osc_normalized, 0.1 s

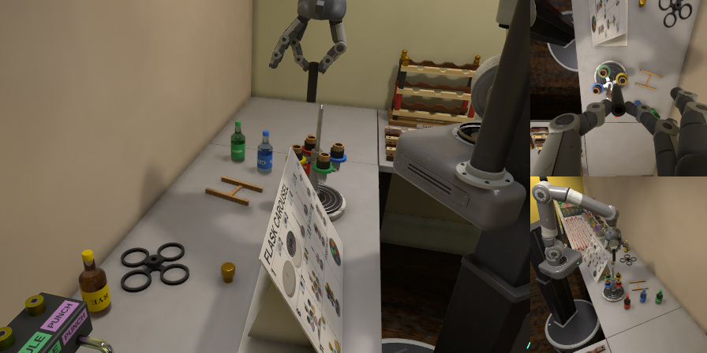R 420 222 429, 2 4 -100, 60 80 5, 17, tips 0 -22 175, 30 95 176, 0 18 177, -30 97 175. Base. Camera -480 758 660, 80 -37 -47, -40 -91 3

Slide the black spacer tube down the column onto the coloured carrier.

[0.016, -0.070, 0.009, 0.000, 0.000, 0.000, 0.98, 0.000, 0.000, 0.000, 0.000, 0.000, 0.000, 0.000, 0.000, 0.000, 0.000, 0.000, 0.000, 0.000, 0.000, 0.000]
